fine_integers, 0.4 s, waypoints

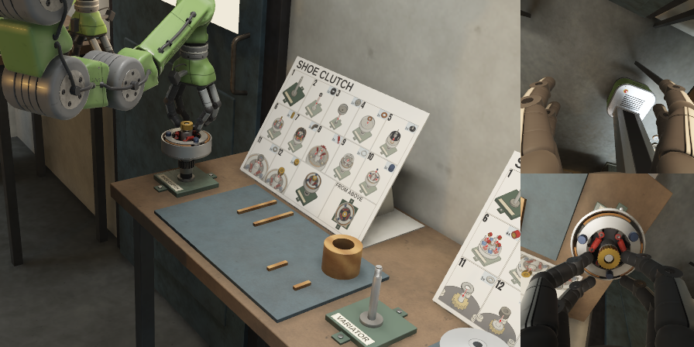R 517 52 149, -1 1 -100, -50 86 1, 34, tips 18 -25 147, 18 25 147, -18 25 146, -18 -24 147. L 442 438 168, 0 0 -100, 34 -94 0, 126, tips 18 74 147, 18 -74 147, -18 -74 147, -18 74 147. Base. Camera -272 -1279 762, 54 73 -43, 82 -57 5
51667,5214,14868,8185,-30315,-234,3398,1829,-2501,14666,1842,2497,14693,-1842,2452,14650,-1842,-2437,14656,44178,43837,16780,-30915,-5377,43,12610,1842,7400,14658,1842,-7406,14654,-1842,-7406,14654,-1842,7407,14654,0,0,0

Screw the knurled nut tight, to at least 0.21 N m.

50302,6050,14922,20674,-23564,-275,3355,1829,-2453,14667,1842,2485,14699,-1842,2416,14658,-1842,-2419,14652,44161,43838,16785,-30917,-5376,42,12610,1842,7400,14657,1842,-7408,14654,-1842,-7408,14654,-1842,7408,14654,-4,28,1
